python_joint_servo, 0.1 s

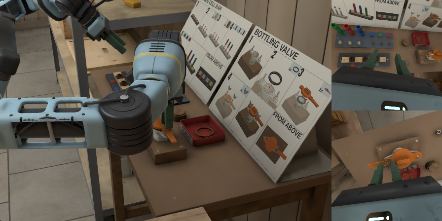R joints 117 27 -83 90 -90 98 -116, 538 -119 113, 0 -1 -100, 0 100 -1, 22. L joints 123 64 -81 133 65 -76 -120, 506 234 201, 67 -14 -73, -20 -98 0, 48. Torso joints 399. Base. Camera 227 -1070 691, 27 83 -48, 95 -32 -2
right.servo_j([2.042, 0.468, -1.441, 1.578, -1.578, 1.711, -2.030])
right.gripper.move(0.022)
left.servo_j([2.149, 1.116, -1.417, 2.322, 1.130, -1.324, -2.088])
left.gripper.move(0.048)
torso.move(0.399)
base.move(0.000, 0.000, 0.000)

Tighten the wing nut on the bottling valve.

right.servo_j([2.051, 0.506, -1.431, 1.594, -1.567, 1.725, -2.053])
right.gripper.move(0.030)
left.servo_j([2.149, 1.115, -1.418, 2.321, 1.130, -1.325, -2.087])
left.gripper.move(0.047)
